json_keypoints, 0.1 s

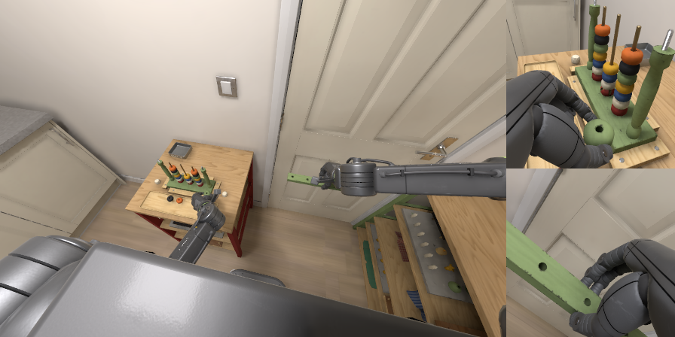R 459 -154 1097, 0 0 -100, 100 -2 0, 23, tips 12 21 104, 20 57 105, 6 57 105, -8 36 47, -18 35 43. L 413 284 918, 68 0 -73, 0 -100 0, 15, tips 13 -20 104, 13 -58 105, 5 -38 53, -9 -36 47, -18 -35 43. Base. Head 12 54. Camera 124 15 1581, 57 12 -81, 21 -98 0
{"right": {"points": [458.9, -154.0, 1216.6, 437.5, -153.4, 1096.6, 480.6, -154.0, 1096.6], "thumb": [12.3, 21.5, 104.1], "index": [19.9, 57.1, 104.7], "middle": [5.7, 57.4, 104.8], "ring": [-8.2, 36.3, 46.8], "little": [-18.2, 35.0, 42.5]}, "left": {"points": [331.3, 284.0, 1005.9, 413.1, 266.6, 918.1, 413.0, 301.3, 918.0], "thumb": [12.7, -20.5, 104.3], "index": [13.0, -57.6, 105.2], "middle": [5.0, -38.0, 52.6], "ring": [-9.0, -35.7, 46.7], "little": [-18.5, -35.2, 42.5]}, "base": [0.0, 0.0, 0.000], "head": [0.210, 0.944]}

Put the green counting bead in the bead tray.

{"right": {"points": [458.9, -152.6, 1217.0, 444.9, -152.2, 1097.0, 473.3, -152.7, 1097.0], "thumb": [13.1, 37.3, 99.3], "index": [18.5, 49.2, 102.8], "middle": [4.7, 50.6, 102.7], "ring": [-8.3, 36.5, 46.6], "little": [-17.9, 35.0, 42.6]}, "left": {"points": [331.2, 285.2, 1005.4, 413.1, 274.9, 917.7, 413.0, 295.3, 917.6], "thumb": [13.4, -31.2, 102.0], "index": [14.2, -45.8, 102.2], "middle": [5.0, -38.0, 52.5], "ring": [-9.1, -35.9, 46.4], "little": [-18.2, -35.2, 42.6]}, "base": [0.3, 51.4, -0.002]}
